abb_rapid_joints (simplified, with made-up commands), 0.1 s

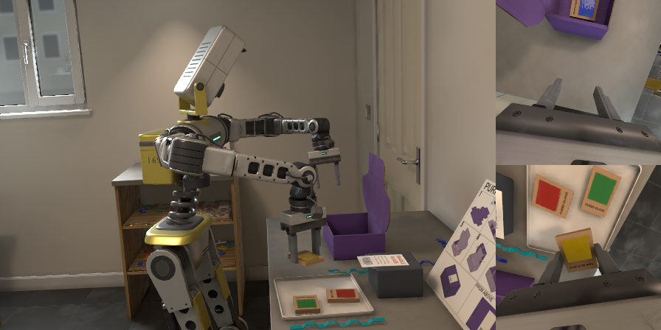R joints 103 64 -116 102 92 -74 82, 431 -335 93, 1 0 -100, -72 -69 0, 57. L joints 81 65 -80 110 91 -77 -33, 441 243 151, 14 -24 -96, -97 -21 -9, 60. Torso joints 462. Base. Camera 614 -1615 565, -24 95 -18, 97 23 -6
T_ROB_R: MoveAbsJ [102.6,64.1,-116.4,101.8,92.2,-74.1,82.2], v10, fine, tool0;
T_ROB_R: g_MoveTo 57.3;
T_ROB_L: MoveAbsJ [81.4,64.5,-80.4,110.1,91.0,-77.4,-33.5], v10, fine, tool0;
T_ROB_L: g_MoveTo 60.1;
Set_torso [462.1];
Set_base [0.0,0.0,0.0];

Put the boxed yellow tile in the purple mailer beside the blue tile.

T_ROB_R: MoveAbsJ [105.6,55.5,-116.0,99.1,96.9,-75.9,71.8], v400, fine, tool0;
T_ROB_R: g_MoveTo 53.2;
T_ROB_L: MoveAbsJ [81.7,64.6,-80.3,110.2,91.3,-77.7,-33.4], v20, fine, tool0;
Set_torso [459.4];
Set_base [0.0,0.2,0.0];
